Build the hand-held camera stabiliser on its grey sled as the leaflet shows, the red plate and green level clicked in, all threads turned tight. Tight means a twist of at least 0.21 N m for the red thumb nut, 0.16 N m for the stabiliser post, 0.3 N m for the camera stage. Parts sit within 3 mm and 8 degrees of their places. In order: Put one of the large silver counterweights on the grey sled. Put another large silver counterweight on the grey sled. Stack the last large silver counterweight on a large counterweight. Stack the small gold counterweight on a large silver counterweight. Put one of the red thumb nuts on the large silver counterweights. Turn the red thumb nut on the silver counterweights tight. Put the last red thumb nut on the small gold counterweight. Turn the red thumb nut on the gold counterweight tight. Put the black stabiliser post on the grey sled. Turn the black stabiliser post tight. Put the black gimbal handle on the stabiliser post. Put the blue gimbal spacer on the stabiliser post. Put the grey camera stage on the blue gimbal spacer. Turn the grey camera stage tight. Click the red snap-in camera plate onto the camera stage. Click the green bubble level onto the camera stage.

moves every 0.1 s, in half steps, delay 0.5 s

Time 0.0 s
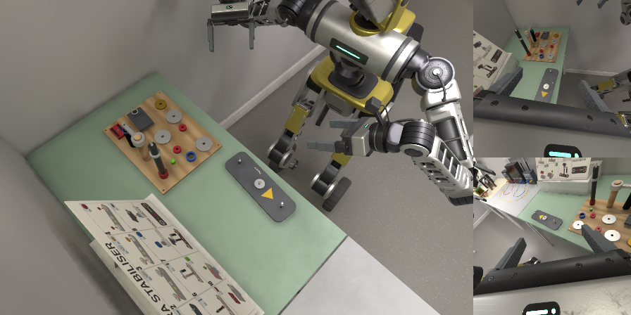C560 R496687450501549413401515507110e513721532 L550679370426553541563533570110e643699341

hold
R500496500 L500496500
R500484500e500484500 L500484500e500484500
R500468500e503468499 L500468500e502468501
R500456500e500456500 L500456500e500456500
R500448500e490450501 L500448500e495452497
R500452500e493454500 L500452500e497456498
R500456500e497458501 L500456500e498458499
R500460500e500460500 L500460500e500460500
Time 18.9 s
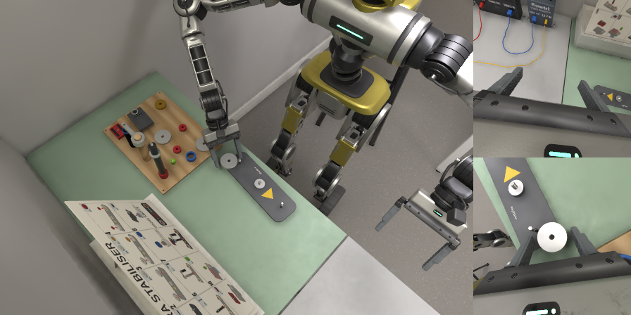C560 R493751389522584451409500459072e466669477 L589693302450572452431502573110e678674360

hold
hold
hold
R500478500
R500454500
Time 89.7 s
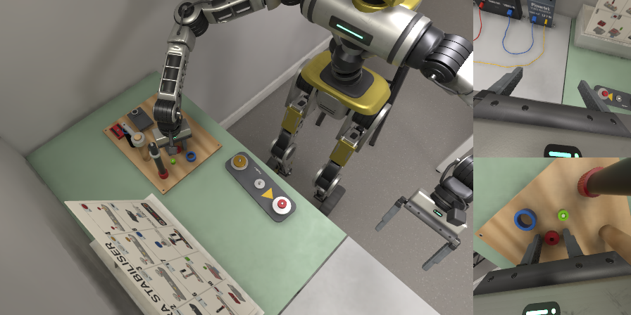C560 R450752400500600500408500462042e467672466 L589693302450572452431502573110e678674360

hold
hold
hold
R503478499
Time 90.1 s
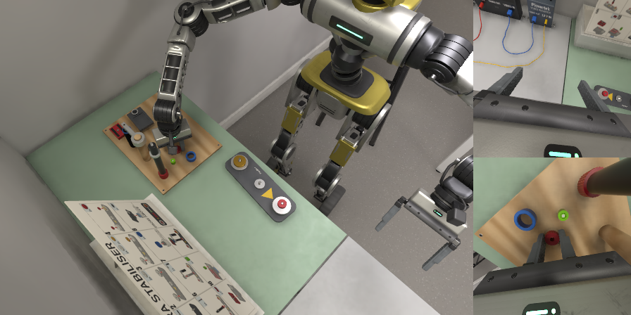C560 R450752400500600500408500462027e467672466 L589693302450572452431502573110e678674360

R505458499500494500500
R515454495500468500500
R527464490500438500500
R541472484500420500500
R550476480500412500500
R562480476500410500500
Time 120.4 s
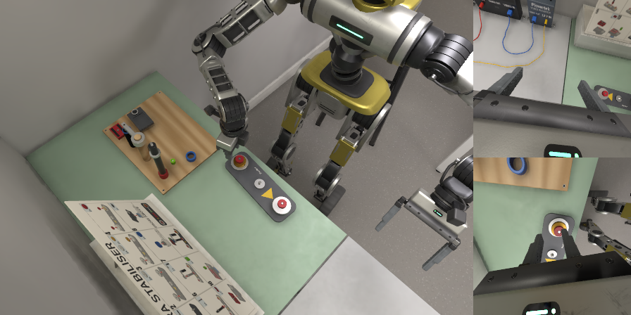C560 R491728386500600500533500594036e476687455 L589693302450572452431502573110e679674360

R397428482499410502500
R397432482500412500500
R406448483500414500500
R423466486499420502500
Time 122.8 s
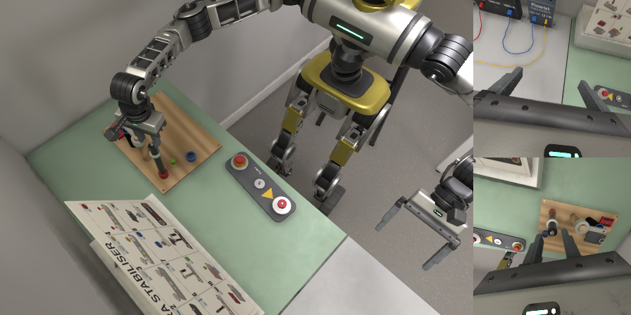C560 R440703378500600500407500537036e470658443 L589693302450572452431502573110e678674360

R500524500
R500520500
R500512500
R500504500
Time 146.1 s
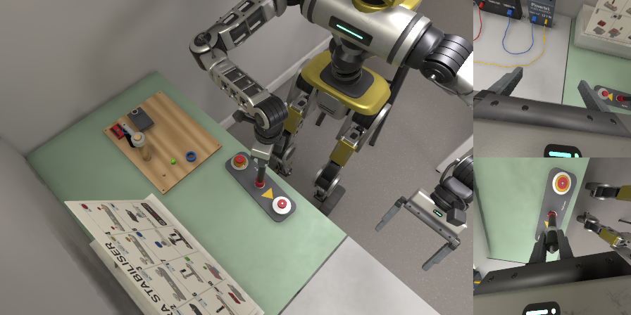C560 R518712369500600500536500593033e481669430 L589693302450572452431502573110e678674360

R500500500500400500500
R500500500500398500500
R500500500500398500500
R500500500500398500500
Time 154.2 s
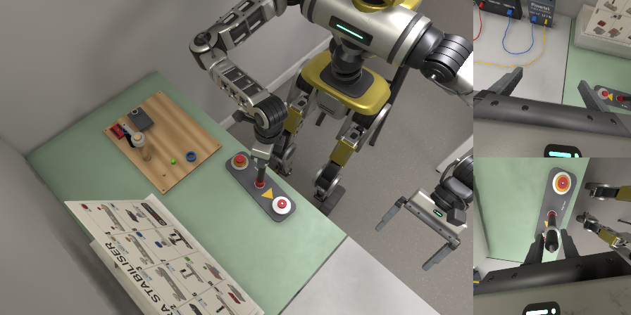C560 R518712369500600500535500594033e481668430 L589693302450572452431502573110e678674360

R500442500e493452492
R495446501501496503519e488438497
R471460511503478506500e483440509
R440478523503458511500e474456529
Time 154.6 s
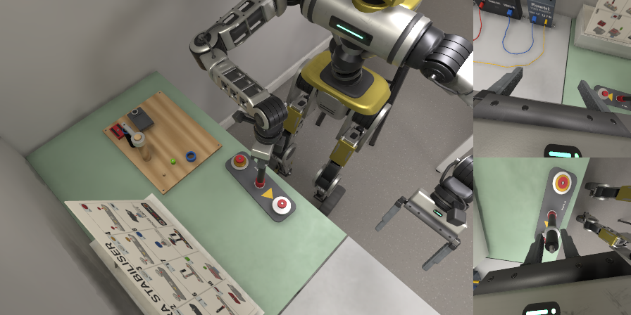C560 R518710369500600500535500594033e480668430 L589693302450572452431502573110e678674360

R402498538502442517500e459474559
R376510547501434519500e452484579
R372514546500432521500
R378514543497432521500
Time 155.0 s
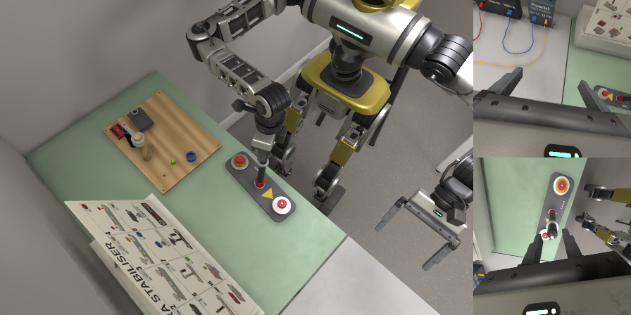C560 R515699370498600501529500596052e478656429 L589693302450572452431501573110e678674360

R384512542494432519500
R387514541492432518500
R388516539489432519500
R389516538486432517500
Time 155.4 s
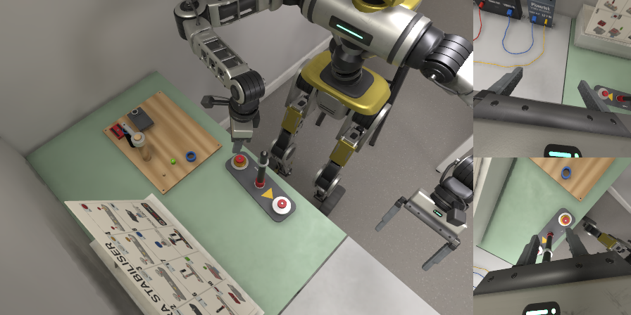C560 R491700379485599497483501598052e469652445 L589694302450572452431501573110e678675359

R391512537485430514500
R393512538484432512500
R399512535483438509500
R406512531483442506500
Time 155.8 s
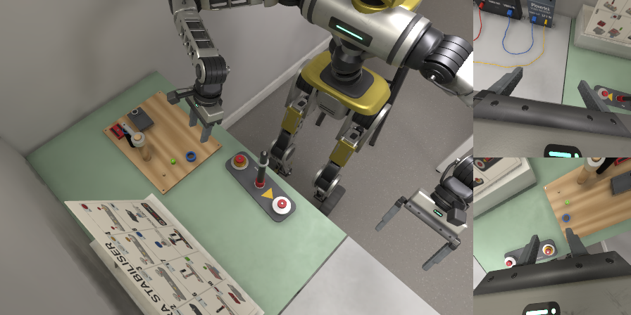C560 R466703388476595480437500577052e463653469 L589693302450572452431501573110e678675359

R418516527483444506500
R427522518484444504500
R441524510486452504500
R463524500492474502500
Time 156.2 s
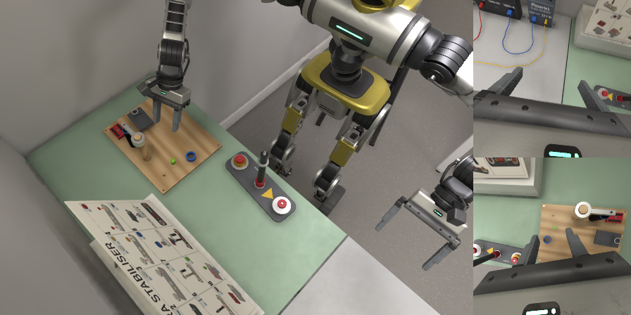C560 R443706396484590459408501538052e465655489 L589693302450572452431501573110e678675359

R483522493496492502500
R496516491499498502500
R499512495
hold
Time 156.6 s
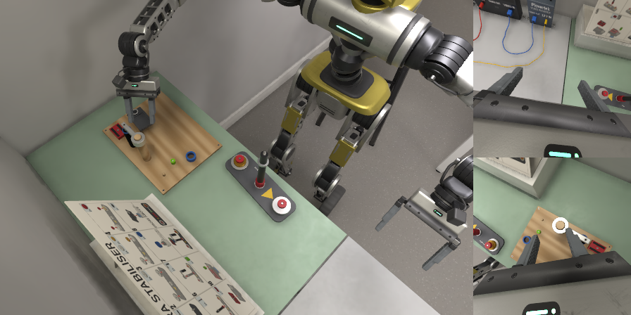C560 R427710400501584445400501500052e466659491 L589693302450572452431501573110e678675359

R501502498
R501500498
hold
hold
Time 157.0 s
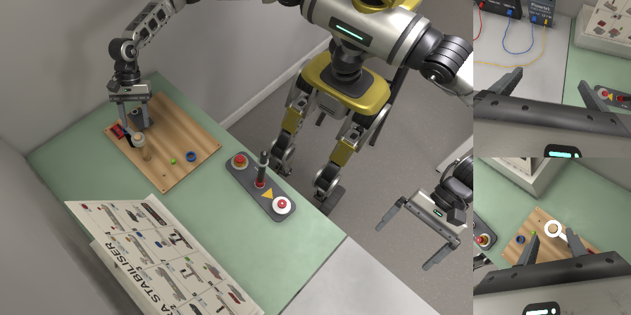C560 R425714399502583444400500496052e465661488 L589693302450572452431501573110e678675359

R501514491
R501528482500498500500
R500534479
R499530481
R500526484
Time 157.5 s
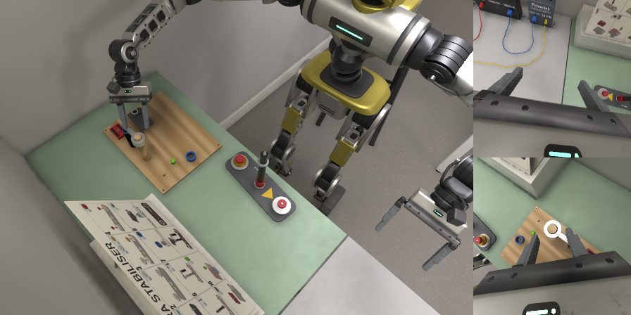C560 R425714399502583444400500496052e465661488 L589693302450572452431502573110e678675359

R501518487
R500510493
hold
hold
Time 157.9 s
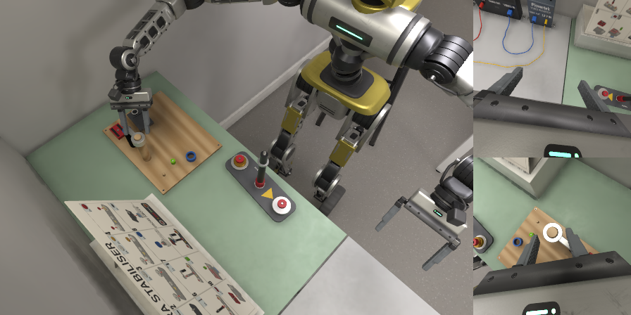C560 R425720395503583444400500495052e465664483 L589693302450572452431502573110e678675359

hold
R500498500500500500478
hold
R500500500
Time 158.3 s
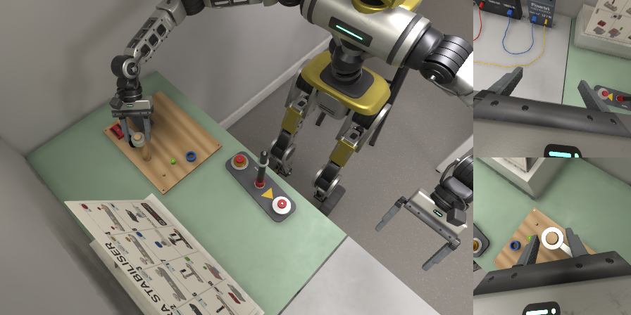C560 R425723393503583444400500495052e465665481 L589693302450572452431502573110e678675359

hold
hold
hold
R500474500
R502450501
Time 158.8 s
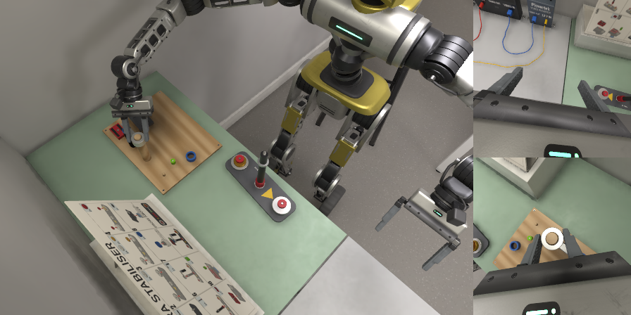C560 R425723393503583444400500495041e465665481 L589693302450572452431502573110e678675359

R506432501
R517434498
R542438492
R572446486500502500500e502472529
R602458483e504476530
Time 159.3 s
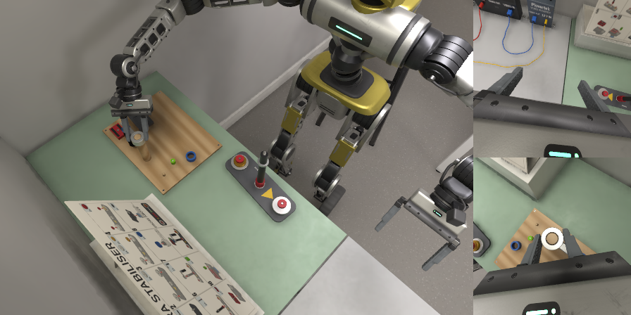C560 R425718393503583444400500495041e465663482 L589693302450572452431502573110e678675359

R619468481500504500500e503484523
R625474479e501488510
R625474479500504500500e499490502
R623474478e496494486
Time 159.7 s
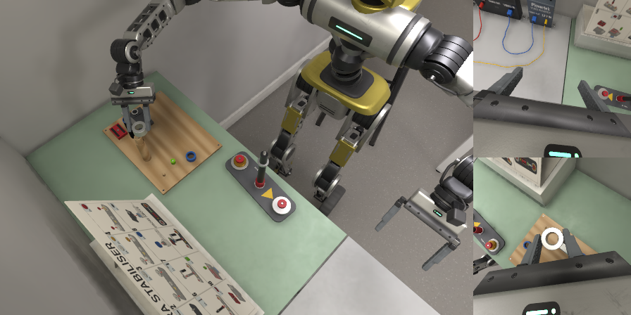C560 R434705391502583444400500496041e465657487 L589693302450572452431502573110e678674359

R623476478501502498500e494494471
R623474478499504497500
R622476480
R625474479500504500500
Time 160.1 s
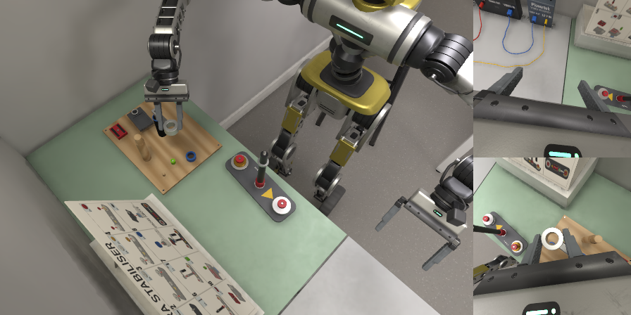C560 R460699387500583444400499499041e465654490 L589693302450572452431502573110e679674360

R625478479
R615488481500504500500e503492407
R598500482
R570510487501502498500
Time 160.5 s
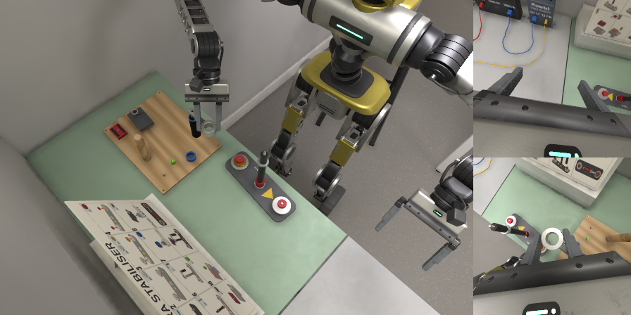C560 R487694382499583444400500501041e464653481 L589693302450572452431502573110e678674360

R544516491
R523518497500500500500
R510512499
R503506499
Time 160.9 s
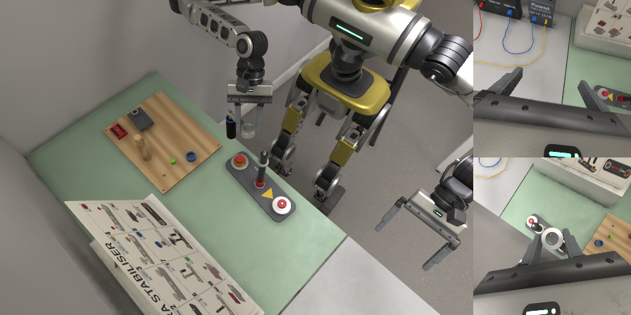C560 R511691378497583444400500504041e464652462 L589693302450572452431501573110e678675359

hold
hold
R500500500
hold
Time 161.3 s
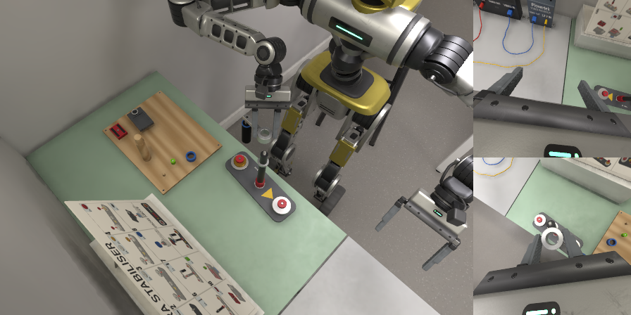C560 R518694377497583444400500505041e465654455 L589693302450572452431502573110e678675359

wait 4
R499502481502500501500
R499504462503500502500
R498504460
R499504469501500503500
R499502481501500503500
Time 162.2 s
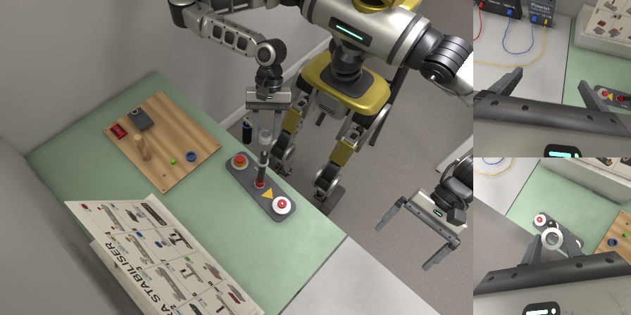C560 R518695376498583444400500505041e466655455 L589693302450572452431502573110e678675359

R500500488
R499500495
R499502497
R500510500
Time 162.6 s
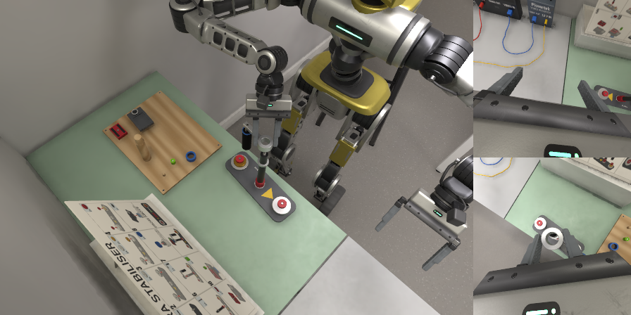C560 R517696369497584445400499505041e468655449 L589693302450572452431501573110e678675359

R502518501
R502522501
R500520500
R500512500
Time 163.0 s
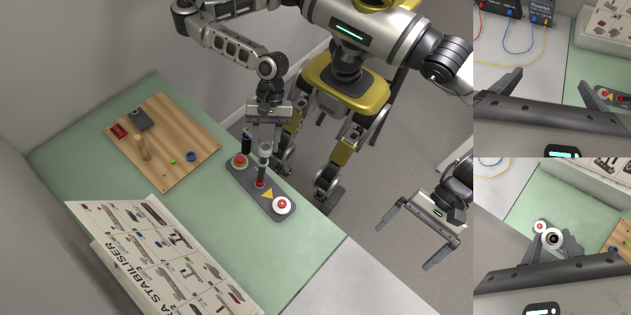C560 R517696367496584445400498504041e468655447 L589693302450572452431502573110e678675359

R499504502
hold
hold
R500510500
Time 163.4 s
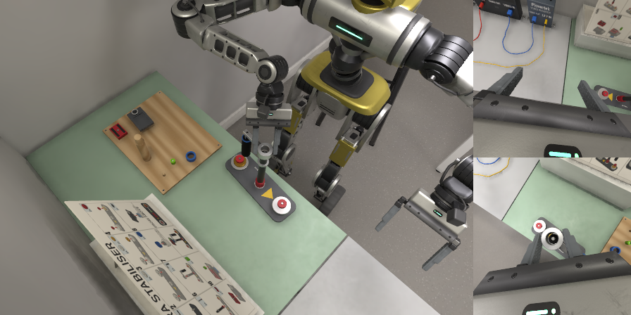C560 R518700367496584445400498504041e468658448 L589693302450572452431502573110e678675359

R500522500
R500528500e502508501
R500526500
R500526500
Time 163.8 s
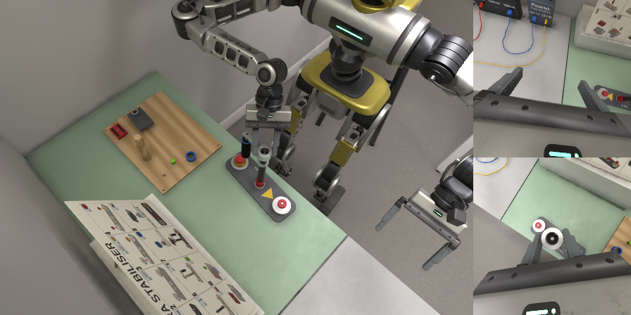C560 R517701367496584445400498504041e468658448 L589693302450572452431502573110e678675359

R500526500
hold
R500504500
hold
